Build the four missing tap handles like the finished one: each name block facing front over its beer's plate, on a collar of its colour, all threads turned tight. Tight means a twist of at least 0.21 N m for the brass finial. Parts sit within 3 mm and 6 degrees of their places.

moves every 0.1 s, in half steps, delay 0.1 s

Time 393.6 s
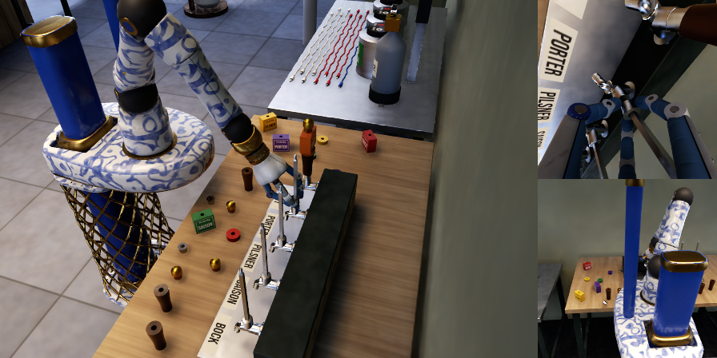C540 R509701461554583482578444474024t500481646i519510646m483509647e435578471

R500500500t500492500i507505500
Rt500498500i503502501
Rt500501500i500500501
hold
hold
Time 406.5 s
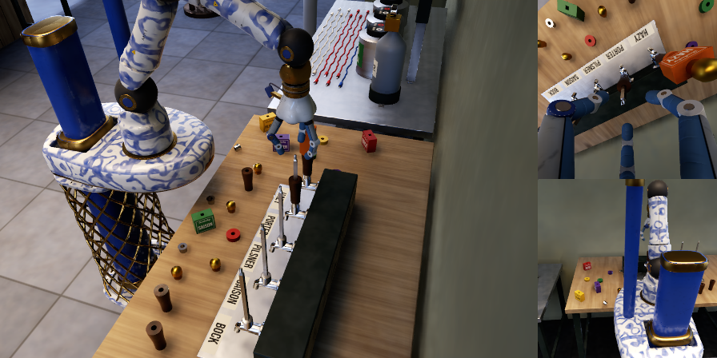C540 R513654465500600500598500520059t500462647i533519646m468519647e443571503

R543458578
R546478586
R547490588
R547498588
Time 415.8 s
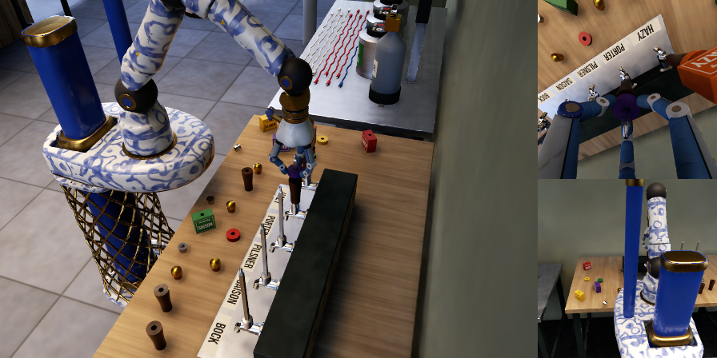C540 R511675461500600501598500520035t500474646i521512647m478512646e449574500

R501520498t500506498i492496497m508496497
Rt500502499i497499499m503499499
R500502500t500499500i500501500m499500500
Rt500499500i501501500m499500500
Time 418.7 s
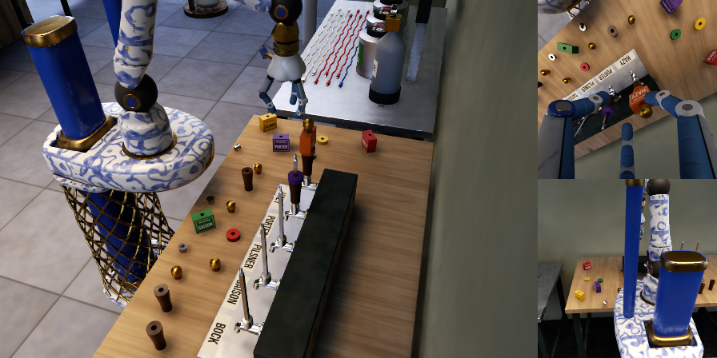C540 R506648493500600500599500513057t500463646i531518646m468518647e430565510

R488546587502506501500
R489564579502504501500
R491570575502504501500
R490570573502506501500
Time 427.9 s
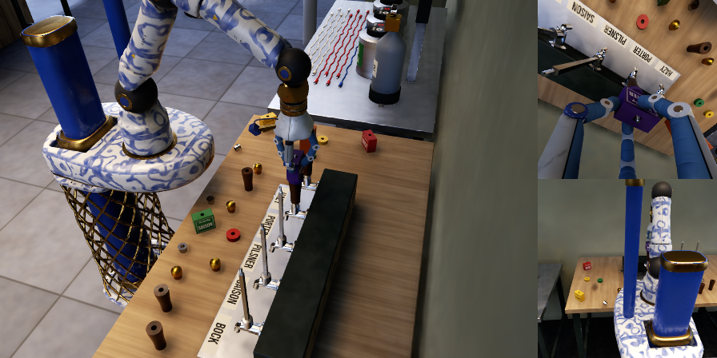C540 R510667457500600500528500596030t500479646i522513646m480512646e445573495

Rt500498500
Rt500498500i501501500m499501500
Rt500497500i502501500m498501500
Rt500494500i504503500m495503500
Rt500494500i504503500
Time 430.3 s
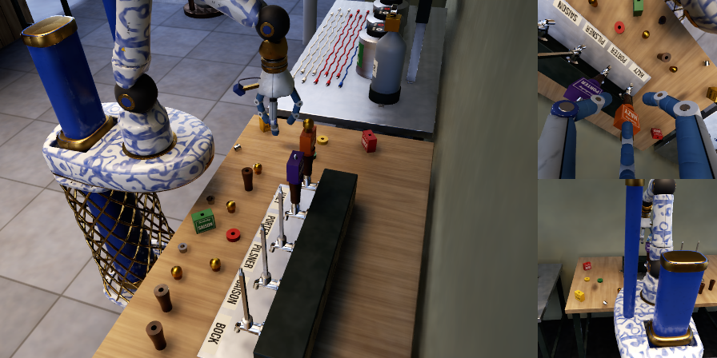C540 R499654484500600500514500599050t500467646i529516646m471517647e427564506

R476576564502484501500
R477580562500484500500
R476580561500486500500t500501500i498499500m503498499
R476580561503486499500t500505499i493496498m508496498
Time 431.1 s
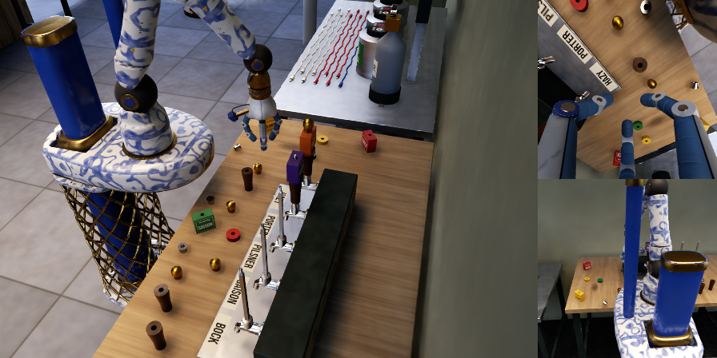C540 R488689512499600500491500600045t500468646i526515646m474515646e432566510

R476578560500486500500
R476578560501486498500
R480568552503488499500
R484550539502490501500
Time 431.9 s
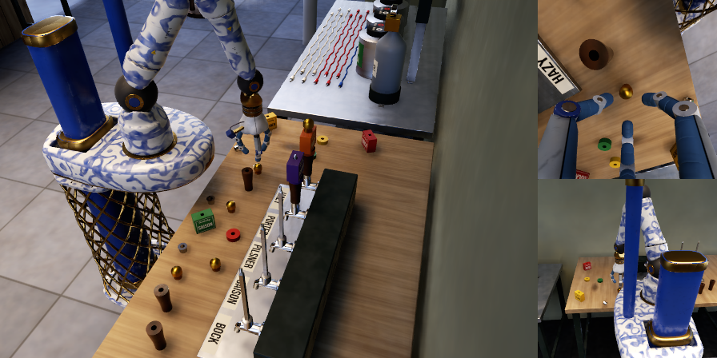C540 R481713530500600500476500597047t500469647i527516646m473516647e451575519

hold
hold
R503520499t500501500i499499500
R504542500t500504499i496497499m505497499
R504552500t500503500i499499500m502499500
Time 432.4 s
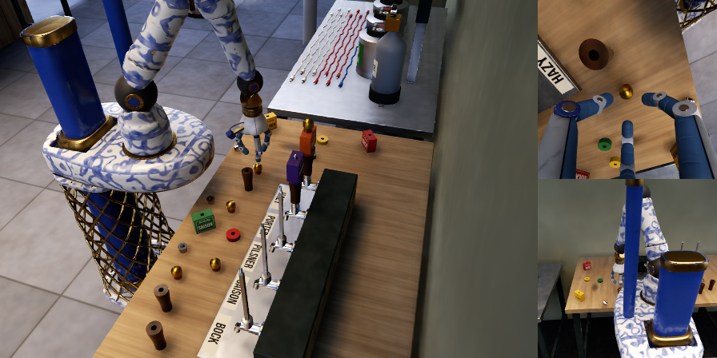C540 R481716530500600500476500597046t500469647i527516646m473516647e456578520

R503554499i498499500
R500542500t500505499i495497499m505497499
R500528500t500501500i499500500m501499500
R498514499
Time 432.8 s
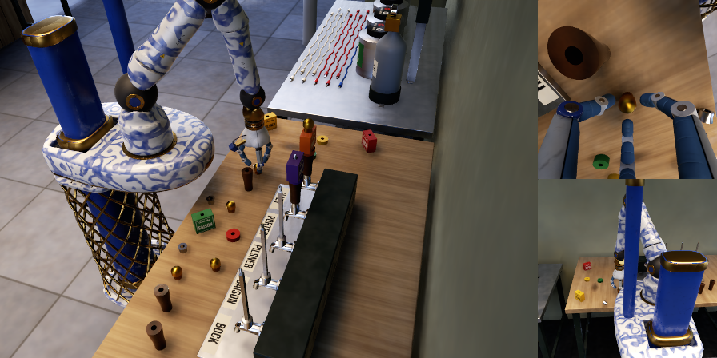C540 R482726530500600500476500597037t500474646i523513646m477514646e463585523

Rt500498501i501501501
hold
Rt500499500m499501500
Rt500503500i498499500m502499500
Rt500506500i496497500m504498500
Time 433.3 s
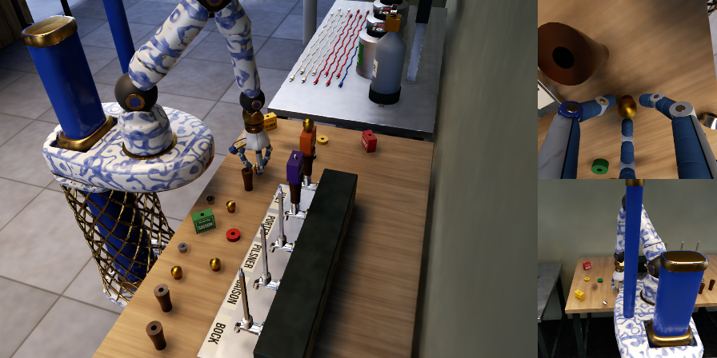C540 R482727530500600500476500597039t500472647i524514647m476514646e464585523

Rt500505500i496497500
Rt500505500i496497500m504498500
Rt500505500i495498500m504498500
Rt500505500i495498500m504498500
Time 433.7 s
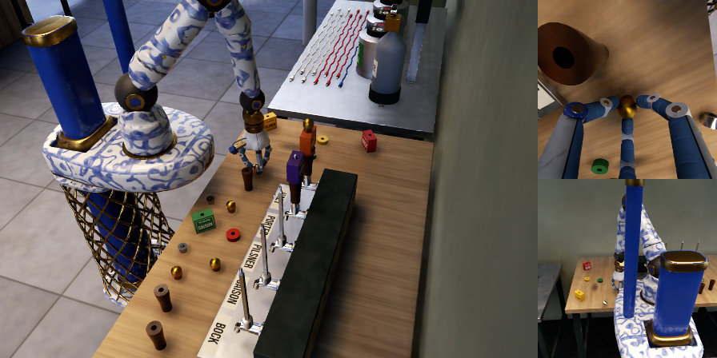C540 R482727530500600500476500597028t500478647i520511647m481511646e464585523

Rt500500499i495498500m504498500
Rt500503499i497498499m502498499
Rt500506497i494496496m506496496
Rt500510496i490494494m510494494
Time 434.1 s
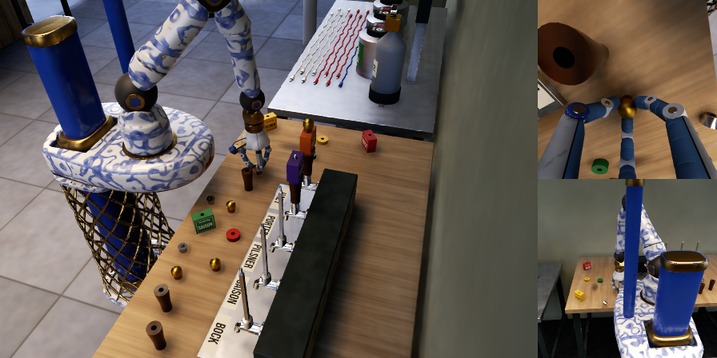C540 R482727530500600500476500597024t500480647i517510647m482510647e464585523

R500496500t500510496m511494495
R500476500i490494495
R502454496
R507432481e446454474
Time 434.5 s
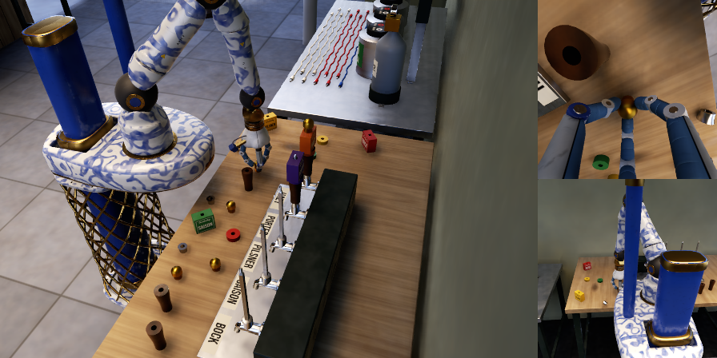C540 R482724530500600500476500597023t500481646i517510646m483510646e462583523

R514416465500498500500i490493495e434448462
R519412454e434454453
R525416443499496502500e436462457
R524418439499496502500
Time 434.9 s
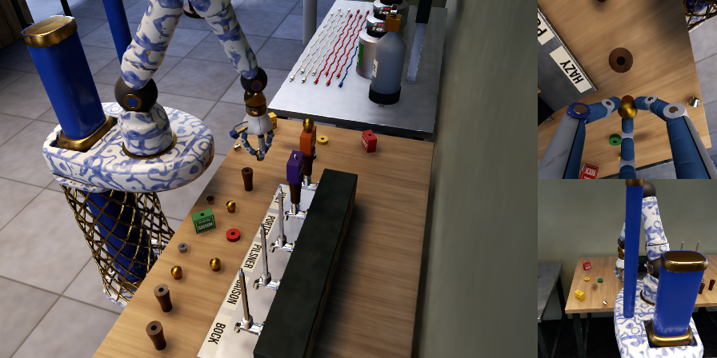C540 R485706521500600500475500597023t500481646i517510646m483510646e448573515

R525418441500496500500
R525418441500496500500
R524420440498496499500
R524418440498496499500
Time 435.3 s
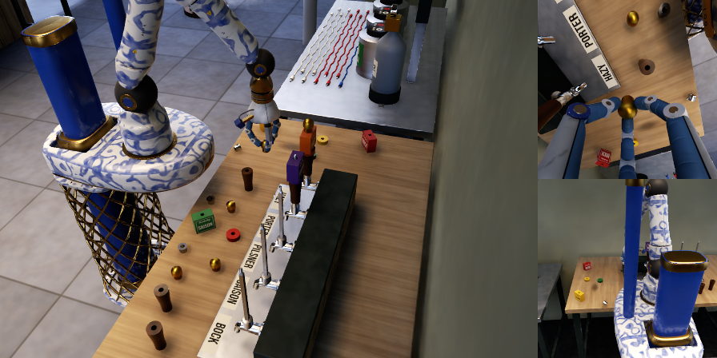C540 R491687508500600501471499596023t500481646i517510646m483510646e435567508

R524418440499496502500
R526418439
R526420439500498500500
R526422439498496499500
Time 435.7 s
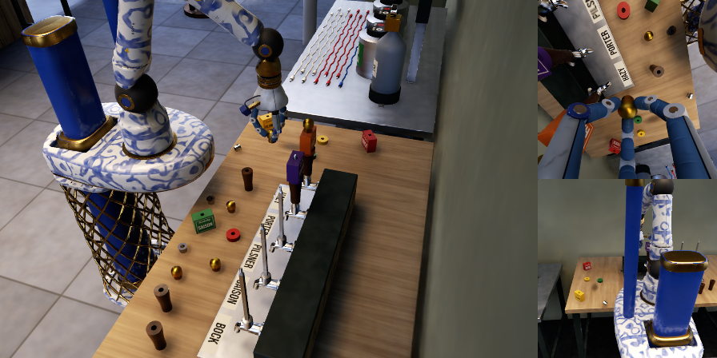C540 R497669495500600500469499595023t500481646i517510646m483510646e428565507

R525424437498496499500
R529434430500496500500
R532450422500496500500
R536470413500496500500
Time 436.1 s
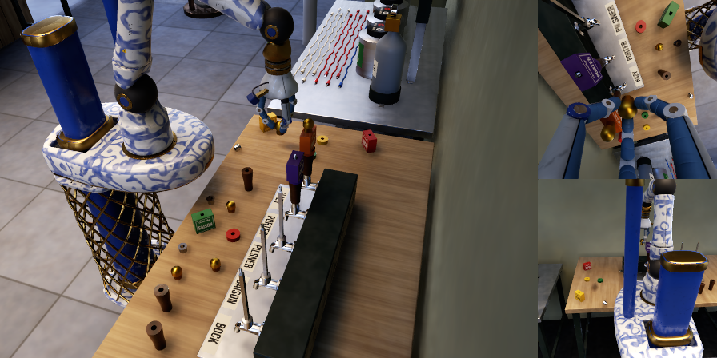C540 R503653480500600501466500594023t500481646i517510646m483510646e428565504

R536484413
R531494430498498499500
R520498452498498499500
R509498476
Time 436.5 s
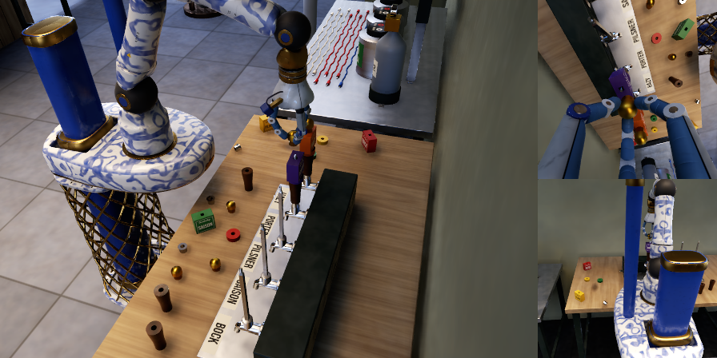C540 R510650463500600501464499593023t500481646i517510646m483510646e437569497

R502498492
hold
hold
hold
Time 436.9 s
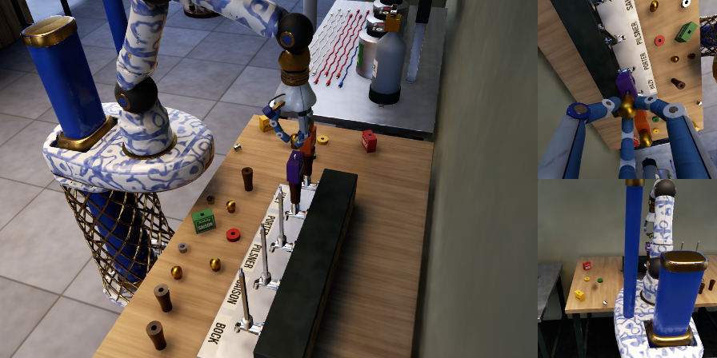C540 R511650461500600500464500593023t500481646i517510646m483510646e439570495

R500514500
R500528500
R500528500
R500522500
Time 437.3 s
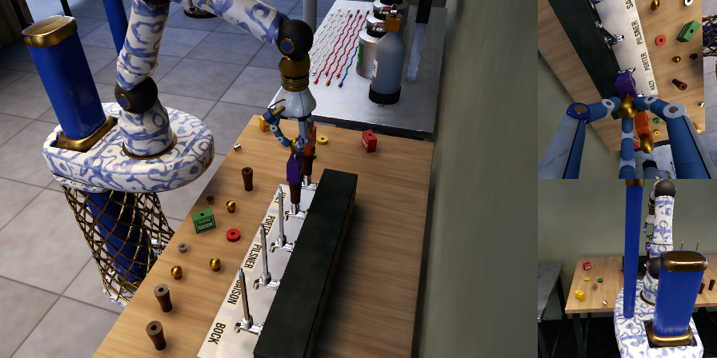C540 R511654461500600500464500593023t500481646i517510646m483510646e439570495

R499516502
R500512500
hold
R500500500
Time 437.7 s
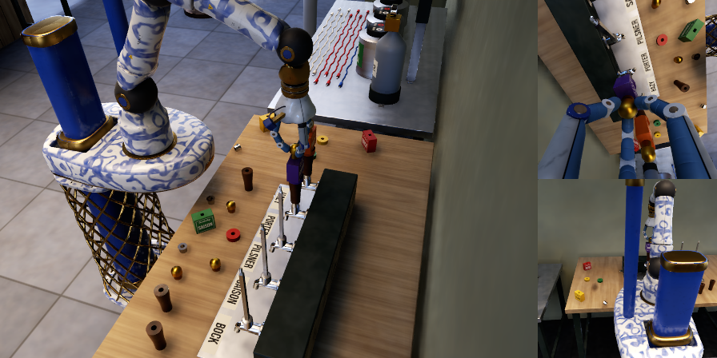C540 R511658461500600500464500593023t500481646i517510646m483510646e440571494

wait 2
R500500500500514500500
R500502500500542500500m509493495
R500502500500568500500
R500500500500588500500
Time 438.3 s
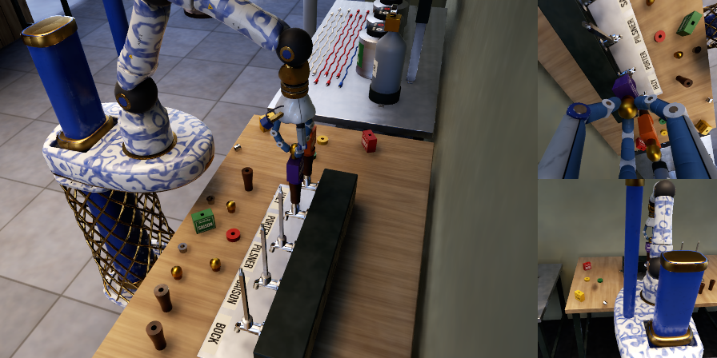C540 R511658461500600500478500598023t500481646i518509646m483511646e440571495

R500500500502598501500
R500502500502602501500
R500502500500602500500
R500500500500602500500
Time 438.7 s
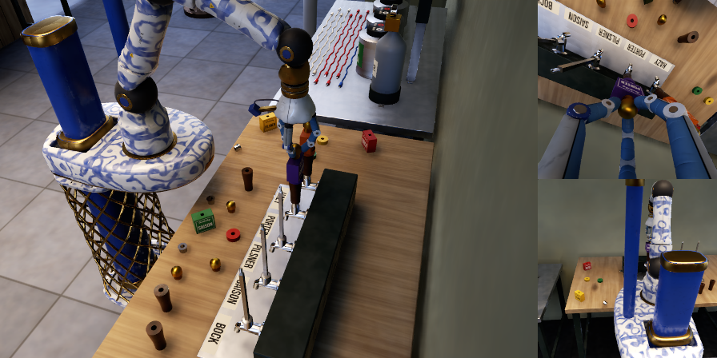C540 R510658461500600500548500588023t500481646i518509646m483510646e442571497

R500500500501602498500
R502502501503602499500
R502502501502602501500
R502500501500600500500
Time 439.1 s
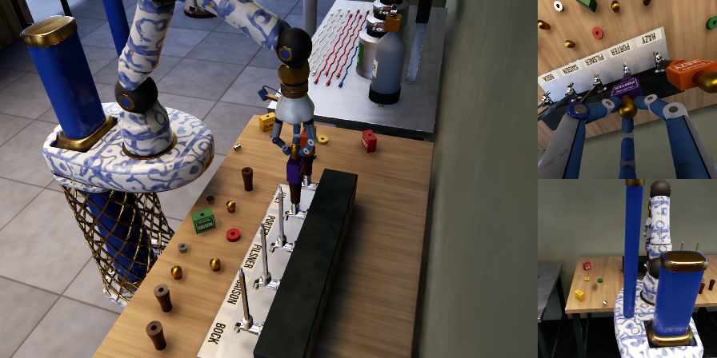C540 R510658461500600500596500528023t500481646i518509646m483510646e443571499

R502500501501600498500
R500500500501602498500i489495495m508493495
R500502500500602500500
R502502501502602501500
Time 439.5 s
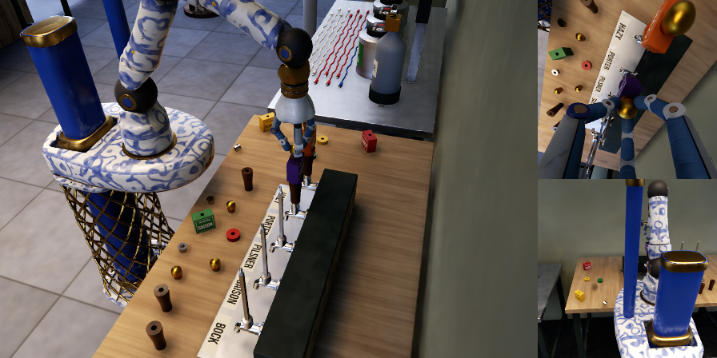C540 R510658461500600500588500452023t500481647i518509646m483510646e444571502

R502500501503602499500
R501502498501602498500
R500502500500600500500
R500502500500600500500
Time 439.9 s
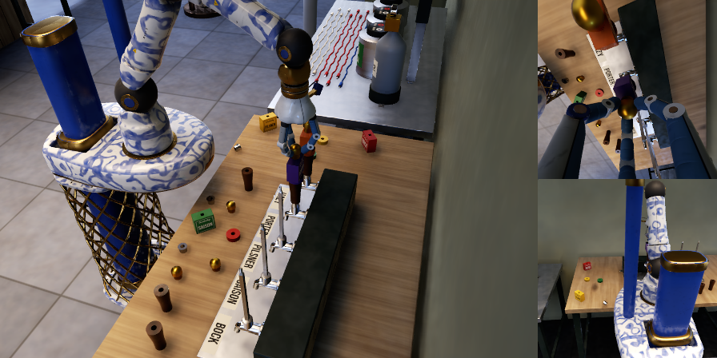C540 R510658461500600500529500404023t500481647i517510646m483510646e446572504

R500500500500602500500
R500500500500602500500
R501502498500602500500
R500502500500602500500
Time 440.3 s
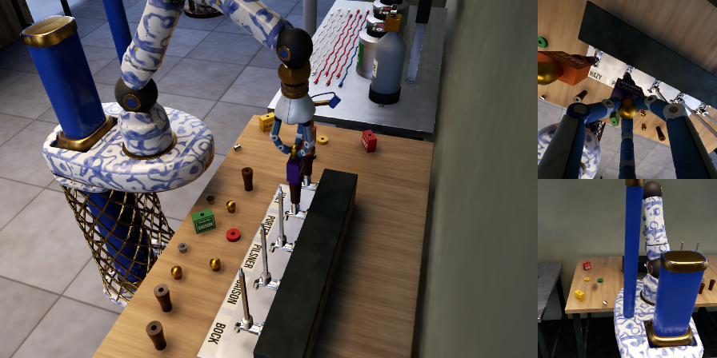C540 R510658461500600500453500412023t500481646i517510646m483510646e447572507

R500500500500602500500
R500502500500602500500
R500502500501602498500
R500500500501602498500
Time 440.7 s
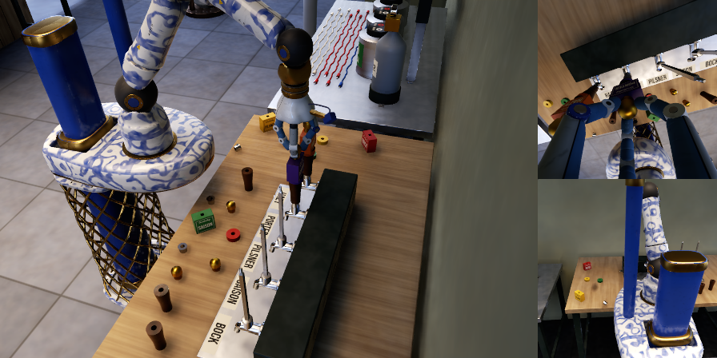C540 R510658461500600500404500470023t500481646i517510646m483510646e450574511

R500502500502592501500
R502502501502578501500
R502500501500554500500
R500500500500524500500
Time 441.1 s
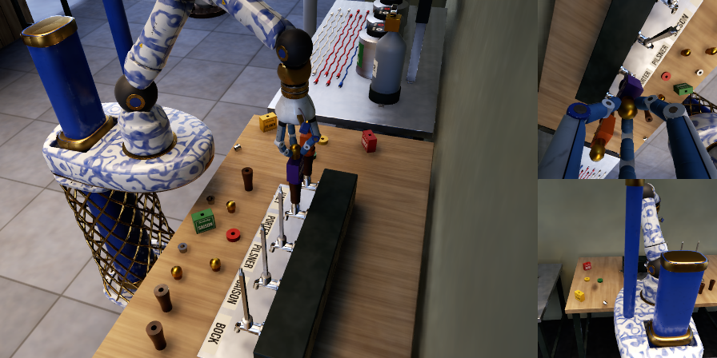C540 R510658461500600500408500539023t500481646i517510646m483510645e452575514

hold
hold
R500502500500498500500t500507497i493495497m507495497
R500502500500490500500t500502499i497498499m502498499
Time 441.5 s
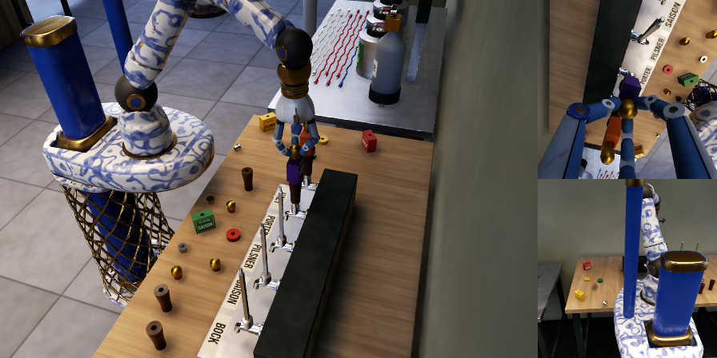C540 R510658461500600500413500549023t500481646i517510646m483510645e453575515

R500500500500468500500t500499500i501500500m499500500
R502502501499442502500t500499500i501501500m499501500
R502502501499418502500t500498500i502501500m499501500
R500500500500404500500t500498500i502501500m498502500
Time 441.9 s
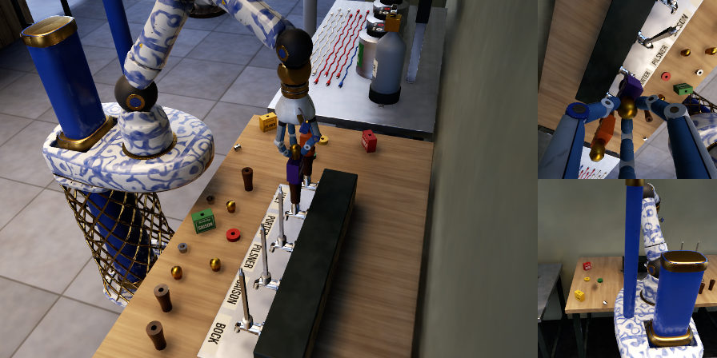C540 R511658461500600500403500526026t500480647i518511647m481510646e452575514

R498498499500398500500t500497500i502500500m498502500
R498498499500396500500t500497500
R500498500500396500500
R500500500500398500500t500498500i501500500
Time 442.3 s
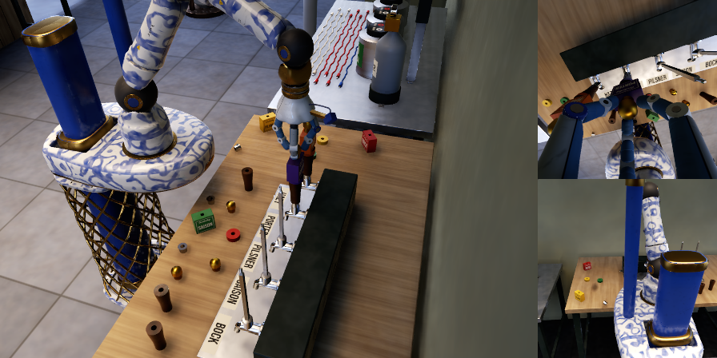C540 R510658461499600500413499451031t500477647i520512647m479512646e449573509

R500498500498396499500m499500501
R500498500498396499500
R500500500500396500500
R500500500500398500500
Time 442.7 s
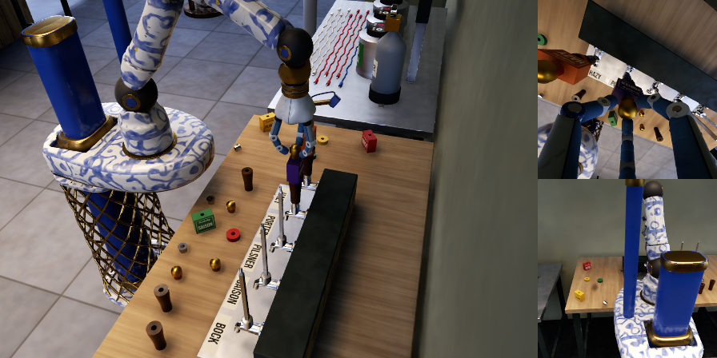C540 R511658461500600499474499403034t500475647i521512647m478512647e446572506

R500498500500398500500
R500498500500396500500
R499500497499396502500
R498500499499396502500
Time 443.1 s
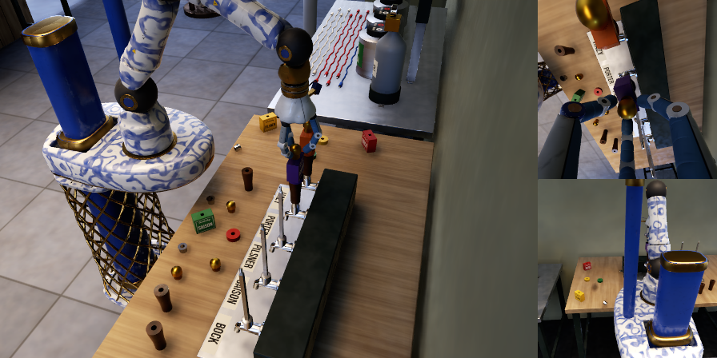C540 R511658461500600500551500414034t500475647i521512647m478512647e444571502

R500500500500396500500
R500500500500398500500
R500498500500398500500
R500498500500396500500
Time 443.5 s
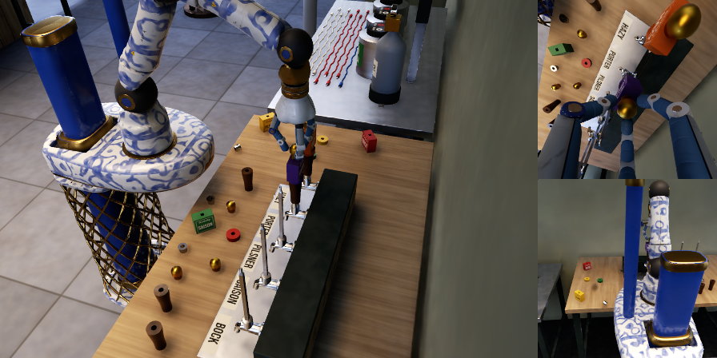C540 R511658461500600500597500476034t500475647i521512647m478512647e443571500

R500500500498396499500
R500500500498398499500
R500500500499396502500
R500500500499396502500
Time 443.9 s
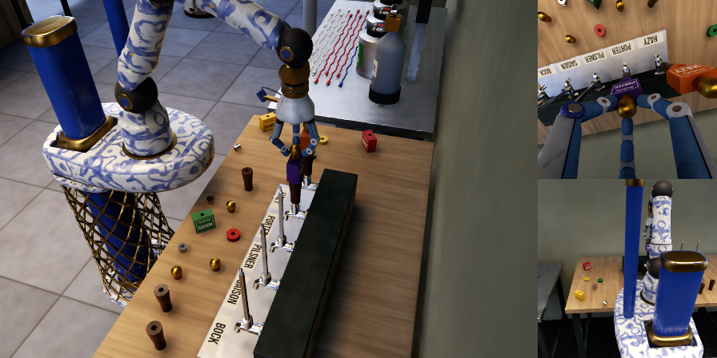C540 R511658461500600500585500553034t500475647i521512647m478512647e441571497

R500500500500396500500
R498498499500398500500t500503500i497499500m503499500
R498498499498396499500t500505500i495498500m505497500
R500500500498396499500t500505500e495500496
